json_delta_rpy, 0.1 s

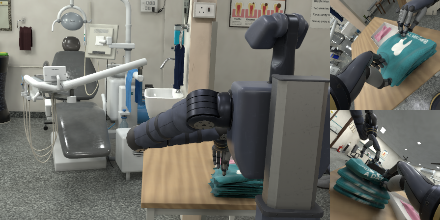R 519 -81 90, 6 78 -62, 4 62 79, 0, tips 17 40 125, 22 56 127, 4 52 128, -12 47 122, -27 49 109. L 435 79 113, 2 -1 -100, -98 22 -2, 43, tips 15 -18 124, 21 -76 125, 4 -76 125, -13 -76 121, -28 -79 109. Base. Camera -1201 388 705, 98 -3 -21, -3 -100 3

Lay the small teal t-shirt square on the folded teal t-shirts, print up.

{"left": {"position": {"x": 0.1, "y": 0.1, "z": -0.6}}}
